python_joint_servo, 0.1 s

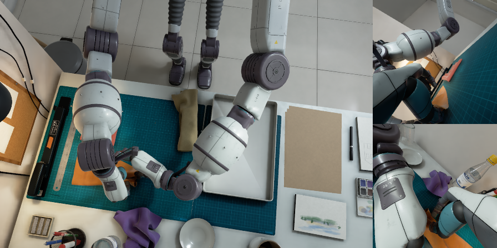R joints 69 12 -22 74 23 -91 5, 861 -144 52, -29 -7 -96, 93 21 -29, 13, tips 21 41 153, 30 75 155, 6 75 154. L joints 83 11 -66 45 -44 70 58, 812 -143 47, 11 -70 -70, 48 66 -58, 66, tips 21 -15 153, 30 -101 155, 5 -101 155. Torso joints 447. Base. Camera 924 78 1038, -29 -3 -96, -14 99 1
right.servo_j([1.205, 0.203, -0.384, 1.289, 0.396, -1.583, 0.094])
right.gripper.move(0.013)
right.move_thumb(0.021, 0.041, 0.153)
right.move_index(0.030, 0.075, 0.155)
right.move_middle(0.006, 0.075, 0.154)
left.servo_j([1.457, 0.198, -1.144, 0.790, -0.760, 1.218, 1.007])
left.gripper.move(0.066)
left.move_thumb(0.021, -0.015, 0.153)
left.move_index(0.030, -0.101, 0.155)
left.move_middle(0.005, -0.101, 0.155)
torso.move(0.447)
base.move(0.000, 0.000, 0.000)

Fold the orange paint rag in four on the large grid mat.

right.servo_j([1.194, 0.207, -0.382, 1.307, 0.389, -1.554, 0.095])
right.gripper.move(0.020)
right.move_thumb(0.021, 0.037, 0.153)
right.move_index(0.030, 0.079, 0.155)
right.move_middle(0.006, 0.079, 0.154)
left.servo_j([1.456, 0.196, -1.143, 0.786, -0.758, 1.220, 1.005])
left.gripper.move(0.068)
left.move_thumb(0.023, -0.013, 0.153)
